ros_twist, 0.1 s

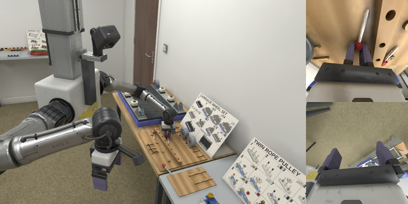R 407 -449 438, 0 0 -100, 0 -100 0, 94. L 479 379 16, 0 -1 -100, -95 -33 0, 17. Base. Camera 617 -883 932, -18 87 -46, 97 24 7

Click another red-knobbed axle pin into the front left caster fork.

right_twist: {linear: {x: 0.000, y: 0.000, z: 0.000}, angular: {x: 0.00, y: 0.00, z: 0.00}}
right_gripper: {position: 0.094}
left_twist: {linear: {x: -0.001, y: -0.001, z: 0.062}, angular: {x: 0.00, y: 0.00, z: 0.00}}
left_gripper: {position: 0.000}
cmd_vel: {linear: {x: 0.000, y: 0.000}, angular: {z: 0.00}}
